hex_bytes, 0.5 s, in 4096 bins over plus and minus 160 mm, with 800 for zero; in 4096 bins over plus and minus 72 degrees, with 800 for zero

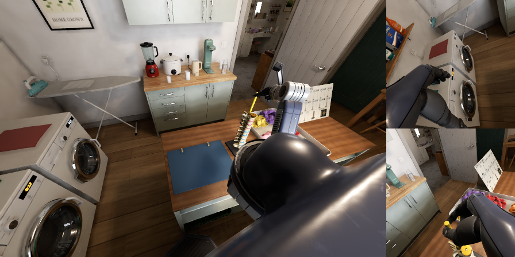R 333 343 596, -44 64 63, 82 1 57, 0, tips 15 37 124, 16 58 125, 7 45 63, -10 42 56, -22 41 51. L -564 262 48, 0 100 0, 64 0 -76, 96, tips 15 12 123, 21 -106 124, 4 -106 125, -13 -107 122, -28 -104 102. Base. Head -40 45. Camera 1626, 0 70 71, 100 0 0

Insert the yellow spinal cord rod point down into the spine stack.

4AB814ACD800800800FFF800800800800800800800800800800800800800800800800800800800800800000800800800800800800800800800800800800800800800800800800800800
